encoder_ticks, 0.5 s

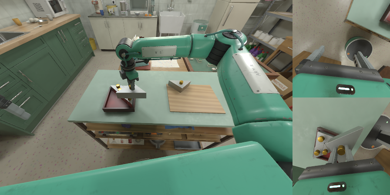R joints 101 17 -96 96 -80 86 -35, 553 10 167, 1 0 -100, -92 -39 -1, 25. L joints 103 91 -79 127 -75 109 -141, 369 446 249, 0 0 -100, 0 -100 0, 110. Torso joints 546. Base. Camera 131 -10 554, 64 -10 -76, -15 -99 0
3199,2244,953,3142,1134,3023,1654,25,3224,3078,1147,3498,1194,3289,448,110,546,0,0,2048

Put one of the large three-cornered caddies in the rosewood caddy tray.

3184,2107,962,3042,1131,3019,1691,0,3224,3077,1147,3499,1195,3289,451,110,547,0,0,2048
